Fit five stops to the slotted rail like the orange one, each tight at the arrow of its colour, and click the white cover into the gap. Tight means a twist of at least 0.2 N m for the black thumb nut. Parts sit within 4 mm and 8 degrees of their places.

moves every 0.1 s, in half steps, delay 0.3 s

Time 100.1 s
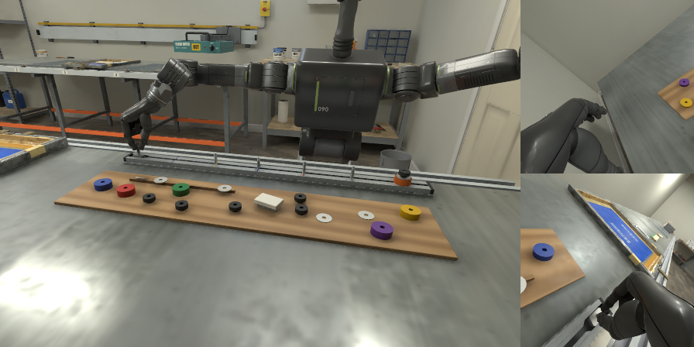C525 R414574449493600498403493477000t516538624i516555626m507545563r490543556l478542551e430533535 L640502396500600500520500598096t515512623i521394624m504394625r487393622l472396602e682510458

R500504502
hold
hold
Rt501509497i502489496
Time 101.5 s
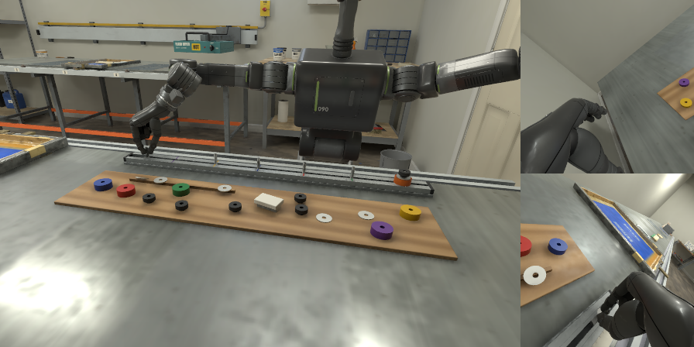C525 R424576447493600498403493477000t516538624i517555626m507545563r490543556l478542551e430533531 L640501396500600500520500598096t515512623i521394624m504394625r487393622l472396602e682510458

R559498489
R538498493
hold
R504498502
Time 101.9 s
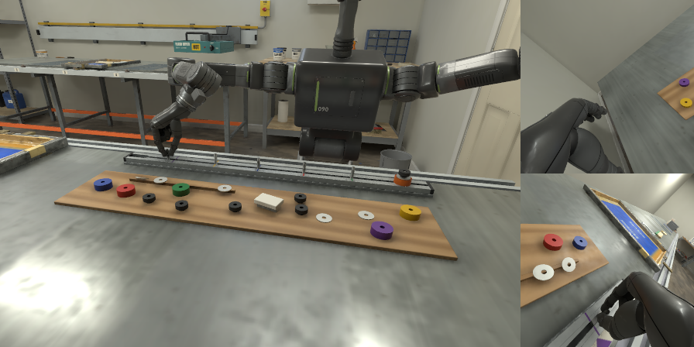C525 R439576444497600498403496477000t516538624i517555626m507545563r490543556l478542551e431531523 L640501396500600500520500598096t515512623i521394624m504394625r487393622l472396602e682510458

Rt500509497
hold
Rt500507498i501491497
Rt500503499i500497499
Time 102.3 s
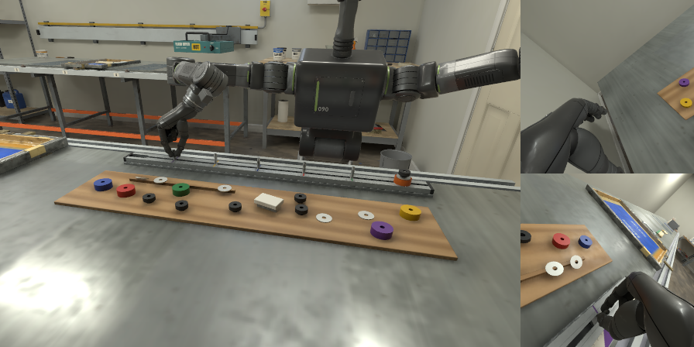C525 R441576444497600498403497477000t516538624i517555626m507545563r490543556l478542551e431531521 L640501396500600500520500598096t515512623i521394624m504394625r487393622l472396602e682510458

R500496502t501500500i500501500
Rt500499500i500501500
R500494502t500498500i500502500
R500492502t500498500i500502500
R500488500t500495500i499506500m500500501r500499501l500500501
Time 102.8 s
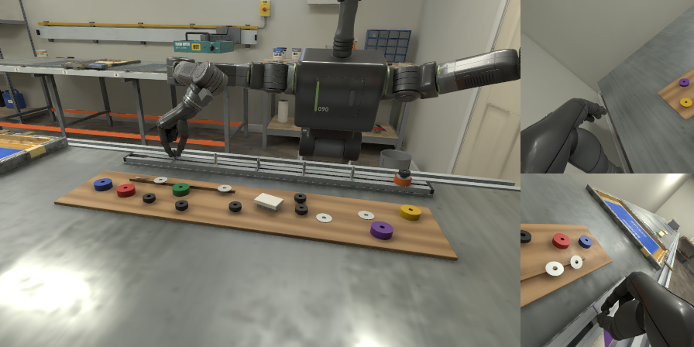C525 R441576444497600498403497477000t516537624i516556626m507545563r490543556l478542551e431531521 L640501396500600500520500598096t515512623i521394624m504394625r487393622l472396602e682510458

R500478500m500499505r500498504l501498503
R500466502m500499504l501497504
R502462502m500500505r500499506l501497504
R502466502m500500502l500499504
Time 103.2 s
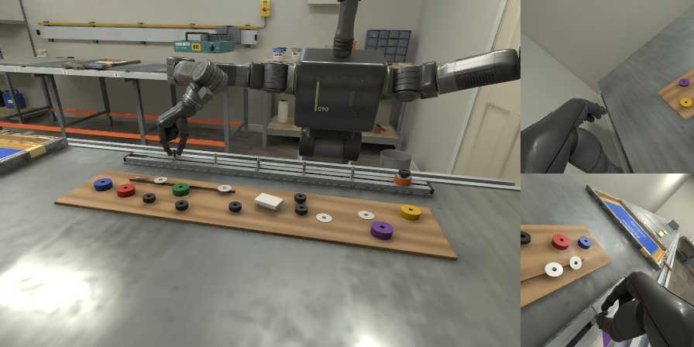C525 R441574444497600498403497477004t516533624i516560626m507545563r490543556l478542552e431530521 L640501396500600500520500598096t515512623i521394624m504394625r487393622l472396602e682510458

R500480502m500498505r500500502
Rr500500502l500501503
Rt499500501m499500505r500500502l501500502
Rm499500502
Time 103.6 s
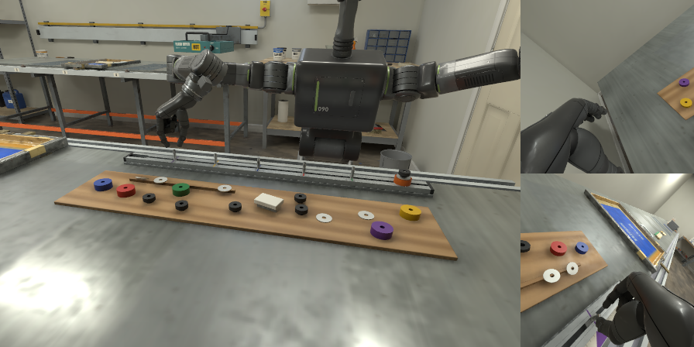C525 R441568444497600498403497477007t516531624i515563626m507544568r490541563l479538557e431529521 L640501396500600500520500598096t515512623i521394624m504394625r487393622l472396602e682510458

Rm500501502r500500502l500500501
Rt500499500i500502500m500500501
Rt500491501i500512502m500501510
Rt500476502i500524502m498508530
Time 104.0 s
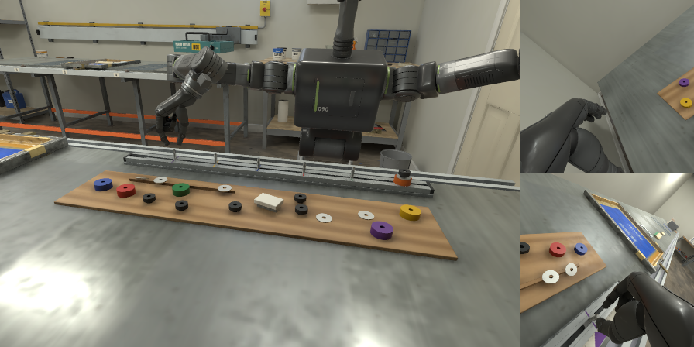C525 R441567444497600498403497477007t515531625i515563626m506543573r490541565l479539559e431529521 L640501396500600500520500598096t515512623i521394624m504394625r487393622l472396602e682510458

Rt500465500i503533500m498536547
Rt500466497i507531497m499557541r500499500
Ri508520496m500547520
Rm503529502
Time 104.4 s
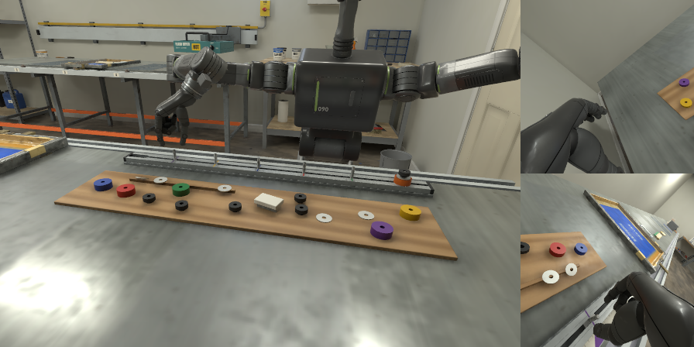C525 R441567444497600498403497477044t515509627i516586628m504552605r490541566l478539560e431529521 L640501396500600500520500598096t515512623i521394624m504394625r487393622l472396602e682510458

Rm502514499
hold
hold
R495482486500496500500t500510501i500496500m500491500e501486492
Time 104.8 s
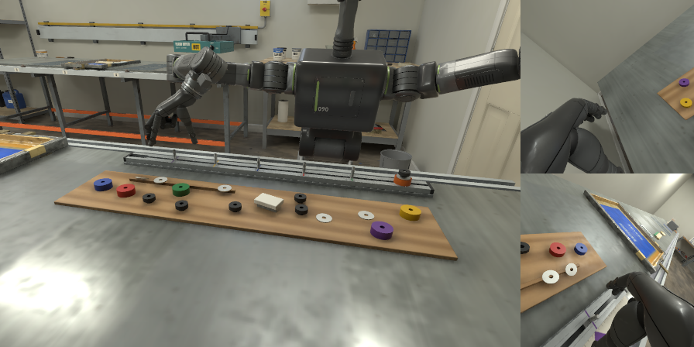C525 R441567444497600498403497477096t515488623i523603625m506602625r490540566l478539560e431529521 L640501396500600500520500598096t515512623i521394624m504394625r487393622l472396602e682510458

R487470467500490500500t500515501i500490500m500488500
R477472438500480500500t500515501i500491500m500488500
R467488414502474498500t500512500i501494499m500489500
R460496399502470498500t500506500i501493499m500490500
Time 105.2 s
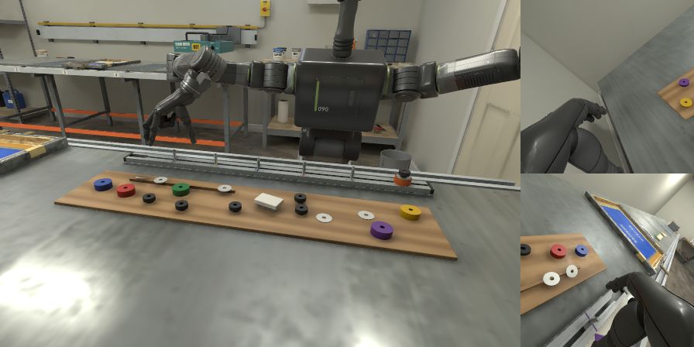C525 R440565440497600498403497474086t515497624i523598627m506599625r490540566l478539560e431527519 L640501396500600500520500598096t515512623i521394624m504394625r487393622l472396602e682510458

R460498397500470498500t500504500i500497500m500495500
R460498397500470500500i500496500m500497500
R462498401500470500500t500502500i499500500e521490438
R467506410498472500500t500507500i500498500m500497500r500500499l501500499
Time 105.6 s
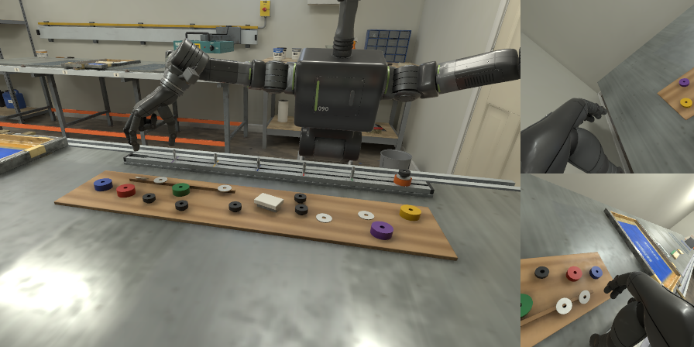C525 R432563421500600500410500456065t515508624i524588626m506587625r490540566l478539560e434526509 L640501396500600500520500598096t515512623i521394624m504394625r487393622l472396602e682510458

R472516426498478500500t500499500i500498500m500499500r500500501l501500500
R482528453498486500500t500498500
R490530479r500500501
R496520496
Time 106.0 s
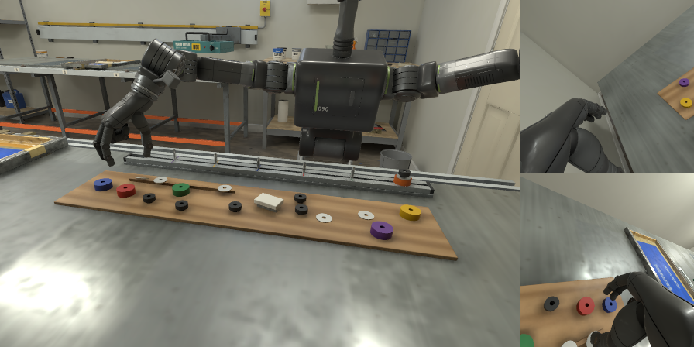C525 R426565403500600501420501440059t515512624i524587626m506585625r490540565l479539559e438525497 L640501396500600500520500598096t515512623i521394624m504394625r487393622l472396602e682510458

hold
hold
hold
R502516502t500503500i500498500m500497500
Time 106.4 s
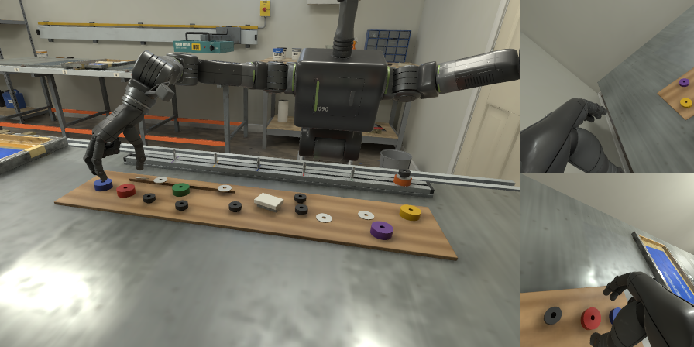C525 R424569400500600500422500438062t515508624i524586626m506585625r490540566l479539560e439526495 L640501396500600500520500598096t515512623i521394624m504394625r487393622l472396602e682510458

R502532502500498500500t500505500i500496500m500495500
R500540502t500505500m500495500
R500538502500500500500t500505500i500496500m500495500
R500534502t500504500i500495500m500495500
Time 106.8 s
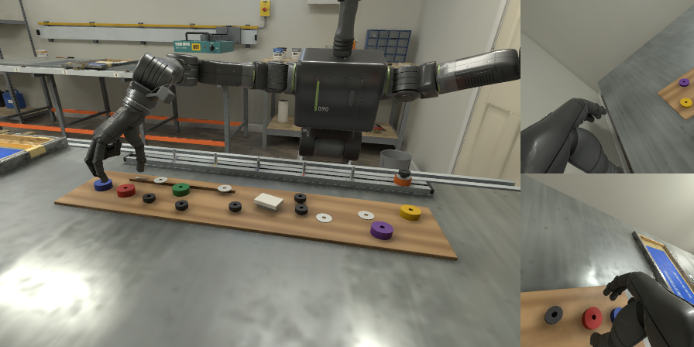C525 R425573399500600500422500437058t515510624i524584626m506583625r490540566l479539560e438528495 L640501396500600500520500598096t515512623i521394624m504394625r487393622l472396602e682510458

R500526502t500504500i500495500m500495500
R500514502t500504500i500495500m500495500
Rt500504500i500494500m500495500
Rt500504500i500494500m500495500
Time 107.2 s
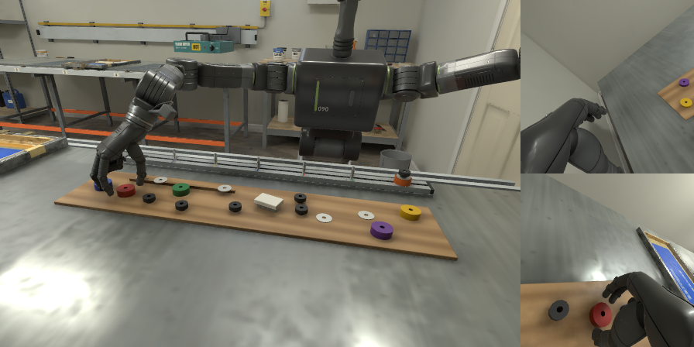C525 R424580400500600500422500437046t515516624i524578626m506576625r490540566l479539560e438530495 L640501396500600500520500598096t515512623i521394624m504394625r487393622l472396602e682510458

Rt500504500i500494500m500495500
Rt500504500i500494500m500495500
Rt500504500i500494500m500495500
Rt500501500i500498500m500499500
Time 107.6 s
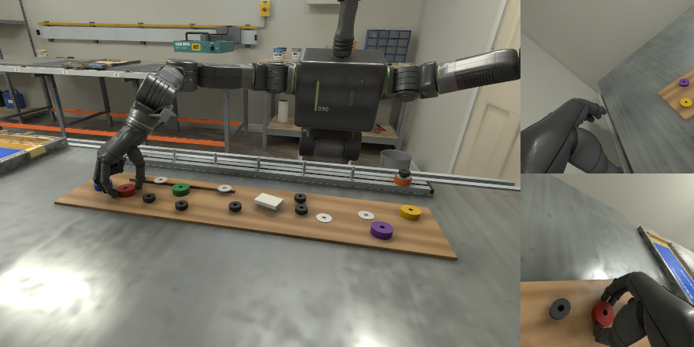C525 R424581399500600500422500437035t515520624i524571626m506570626r490540566l479539560e438530495 L640501396500600500520500598096t515512623i521394624m504394625r487393622l472396602e682510458

Rt500506499i500498499m500498499r500500499l500500499
Rt501510498i499496499m500496498r500500497l500500497
Rt501511498
Rt501511498i499494499m500494498r500500497l501500497
R500484502t500511498r500500497l501500497
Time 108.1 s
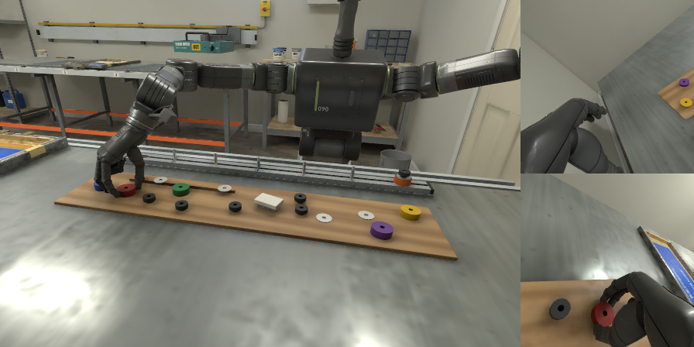C525 R425581399500600500422500437032t515522624i524569626m506568626r490540565l479539559e438530495 L640501396500600500520500598096t515512623i521394624m504394625r487393622l472396602e682510458

R500458502
R502432502r500500497l500500498
R508416503r499500497l500500498
R529424510500498500500
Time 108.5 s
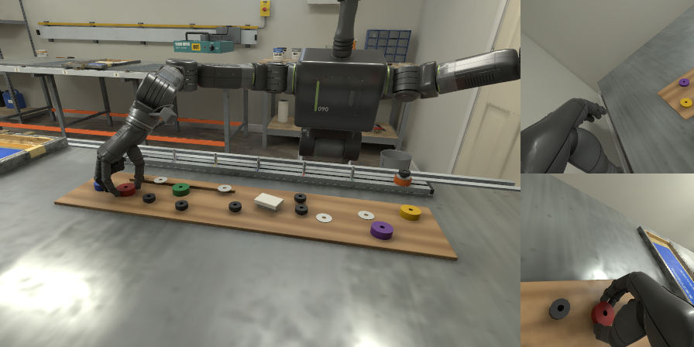C525 R424578399500600500422500437031t515522624i524568626m506568625r491540561l480539555e438529495 L640501396500600500520500598096t515512623i521394624m504394625r487393622l472396602e682510458

R564448519500496500500r500501498l500501498
R592474527500496500500e499482508
R605488530500494500500
R611496534502494500500r499501499l500501499
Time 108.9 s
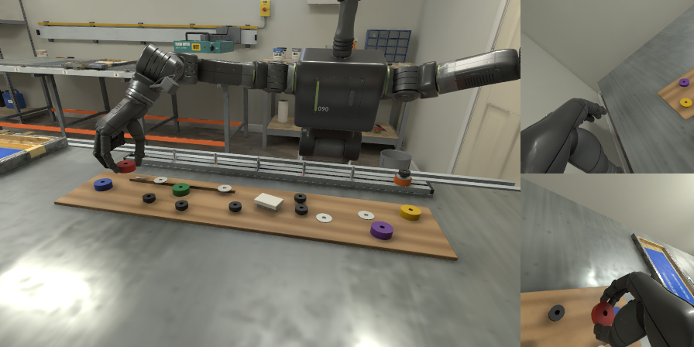C525 R431564401500600500423500436031t515522624i524568626m506568625r490540559l479539553e438525496 L640501396500600500520500598096t515512623i521394624m504394625r487393622l472396602e682510458

R611498534502494500500
R613498531500494500500
R611498532500494498500r500501499l500501499
R613498531502494498500
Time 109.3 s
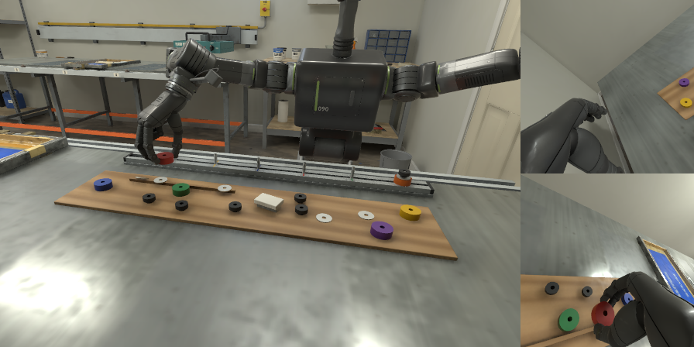C525 R452563408500600500426500433031t515522624i524568626m506568625r490541557l479541552e438523497 L640501396500600500520500598096t515512623i521394624m504394625r487393622l472396602e682510458

R609498532502494500500
R611498532500494500500t501511498r500502499e525482460
R611498534500494498500e531480456
R611498534502492498500e536478451
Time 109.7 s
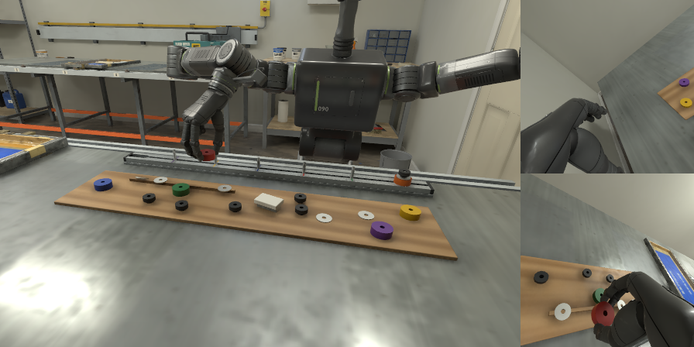C525 R475563414500600500428500430031t515522624i524568626m506568625r490542556l478542551e441521492 L640501396500600500520500598096t515512623i521394624m504394625r487393622l472396602e682510458

R609496532502492500500e542484445
R609496532500494500500e548482442
R609498532500494500500e560464443
R603500530500494500500e565442453
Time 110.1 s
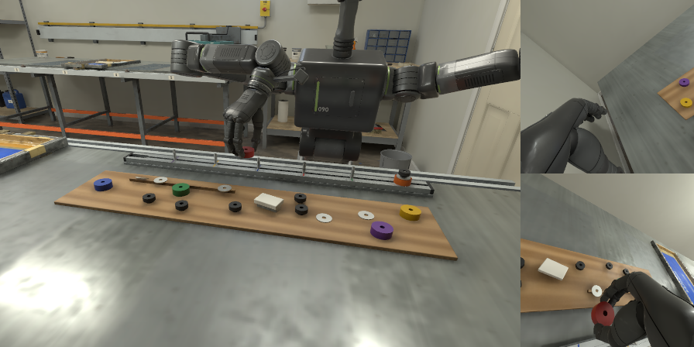C525 R497563420500600500432500427031t515522624i524568626m506568625r490543556l478542551e448517482 L640501396500600500520500598096t515512623i521394624m504394625r487393622l472396602e682510458

R597502531502494500500e569446455
R576510524502496498500e557470463
R545518515
R519520509
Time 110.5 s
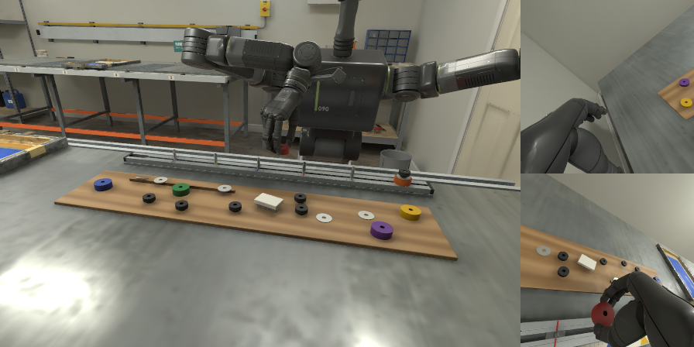C525 R519564426499600500435499424031t515522624i524568626m506568625r490543556l478542551e461508472 L640502396500600500520500598096t515512623i521394624m504394625r487393622l472396602e682510458

R504512504
hold
R498498502
hold
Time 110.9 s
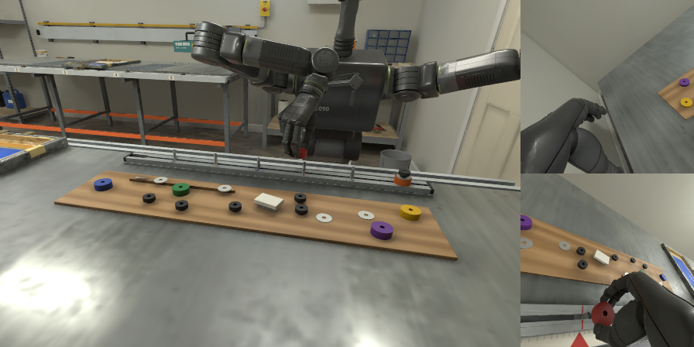C525 R525567428500600500435500424031t515522624i524568626m506568625r490543556l478542551e466508468 L640502396500600500520500598096t515512623i521394624m504394625r487393622l472396602e682510458

hold
hold
hold
R496498502
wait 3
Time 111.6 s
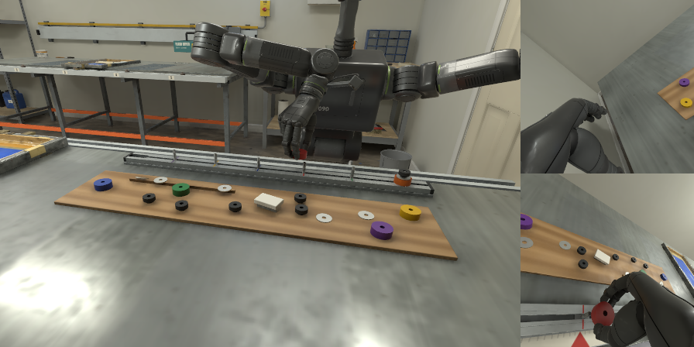C525 R525567428500600500435500424031t515522624i524568626m506568625r490543556l478542551e466508468 L640501396499600500520500598096t515512623i521394624m504394625r487393622l472396602e682510458

R500498502
R504498500
R508500497
R510502495
R510502495
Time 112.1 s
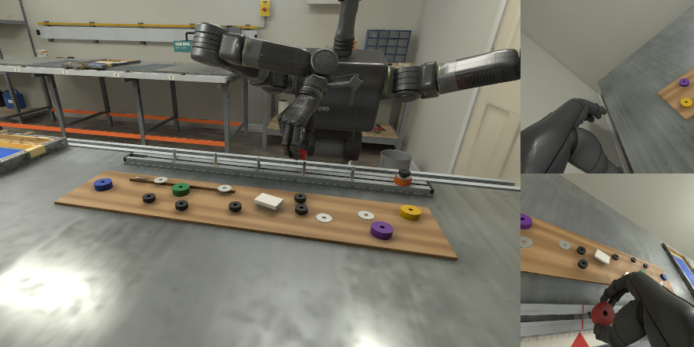C525 R525568428500600500435500424031t515522624i524568626m506568625r490543556l478542551e466508468 L640501396499600500520500598096t515512623i521394624m504394625r487393622l472396602e682510458

R508502497
R506504500
R506506500
R506508500
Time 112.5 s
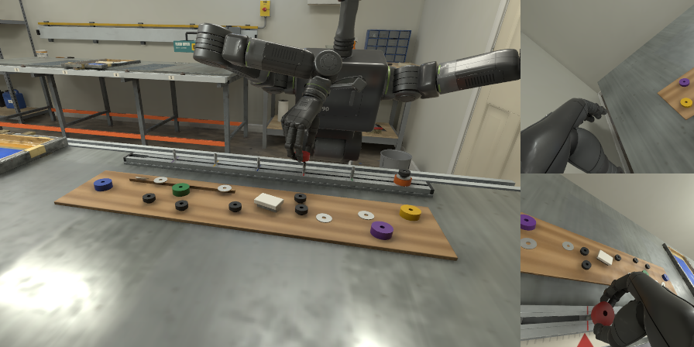C525 R527569427500600500435500424031t515522624i524568626m506568625r490543556l478542551e468508466 L640502396499600500520500598096t515512623i521394624m504394625r487393622l472396602e682510458

R504508500
R502508500
R500508500
R498510502
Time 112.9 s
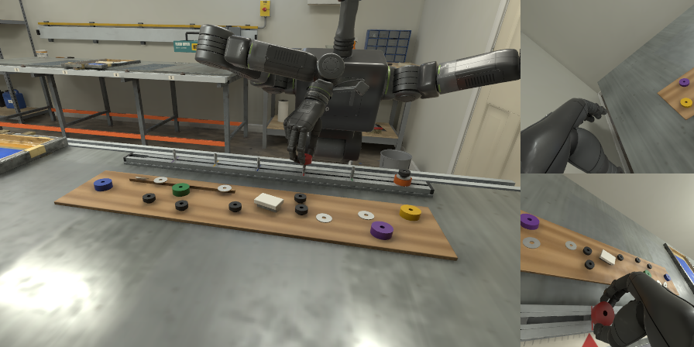C525 R529571426500600500435500424031t515522624i524568626m506568625r490543556l478542551e469509465 L640501396499600500520500598096t515512623i521394624m504394625r487393622l472396602e682510458

R498510502
R498510502
R498508502
R498510502
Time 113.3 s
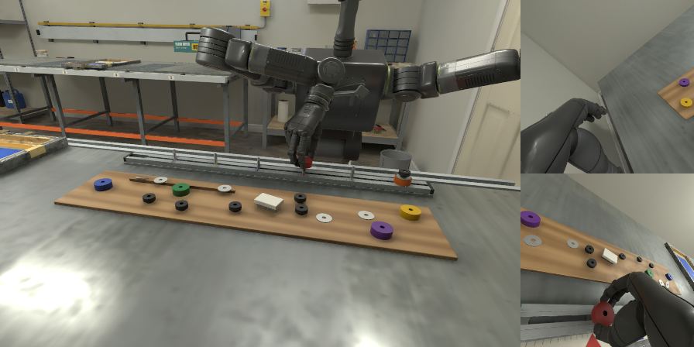C525 R529573426500600500435500424031t515522624i524568626m506568625r490543556l478542551e469511464 L640501396499600500520500598096t515512623i521394624m504394625r487393622l472396602e682510458

R498510502
R498510502
R498508502
R500506502
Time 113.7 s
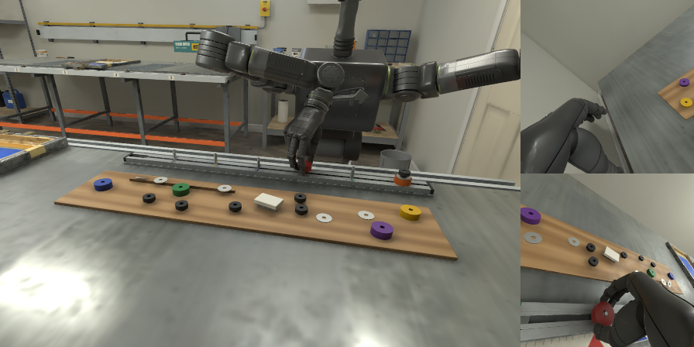C525 R529576426500600500435500424031t515522624i524568626m506568625r490543556l478542551e470512464 L640501396499600500520500598096t515512623i521394624m504394625r487393622l472396602e682510458

hold
hold
R498498502
hold
